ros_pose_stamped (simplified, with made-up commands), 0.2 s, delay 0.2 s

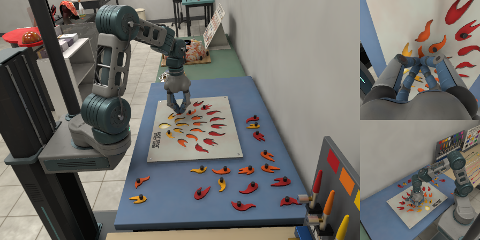R 384 184 59, -1 -1 -100, 72 -69 0, 6, tips 0 -12 157, 13 0 158, 0 13 158, -12 0 157. Base. Camera 459 -831 642, -7 84 -53, 100 2 -9
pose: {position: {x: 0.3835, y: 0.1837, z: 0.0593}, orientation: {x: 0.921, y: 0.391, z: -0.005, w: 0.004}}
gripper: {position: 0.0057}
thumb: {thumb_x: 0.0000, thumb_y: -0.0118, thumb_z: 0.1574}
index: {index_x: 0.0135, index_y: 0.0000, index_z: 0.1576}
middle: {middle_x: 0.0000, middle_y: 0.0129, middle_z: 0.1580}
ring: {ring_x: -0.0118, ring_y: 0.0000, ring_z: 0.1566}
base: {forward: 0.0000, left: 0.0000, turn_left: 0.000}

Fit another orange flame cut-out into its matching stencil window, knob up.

pose: {position: {x: 0.3897, y: 0.2424, z: 0.0526}, orientation: {x: 0.983, y: 0.183, z: -0.002, w: 0.001}}
gripper: {position: 0.0000}
thumb: {thumb_x: 0.0000, thumb_y: -0.0006, thumb_z: 0.1514}
index: {index_x: -0.0044, index_y: 0.0000, index_z: 0.1477}
middle: {middle_x: -0.0010, middle_y: -0.0071, middle_z: 0.1460}
ring: {ring_x: 0.0017, ring_y: 0.0000, ring_z: 0.1489}
base: {forward: -0.0001, left: 0.0000, turn_left: 0.000}
